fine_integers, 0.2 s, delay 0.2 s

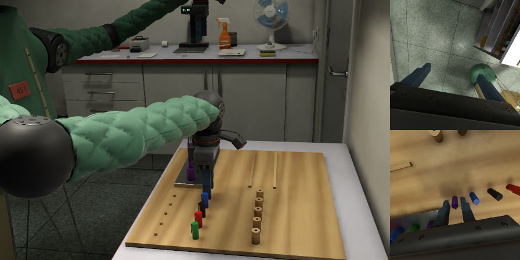R 678 -110 44, -1 0 -100, -1 -100 0, 26. L 538 692 320, 0 0 -100, 0 -100 0, 110. Base. Camera 842 -1095 555, -18 92 -34, 98 18 -4
67807,-10977,4426,-31391,165,81,2612,53796,69199,31951,31411,17,-27,11000,0,0,0

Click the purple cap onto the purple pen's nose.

67783,-10899,4287,-31395,163,69,12,53754,69212,31949,31417,12,-9,11000,1,0,2
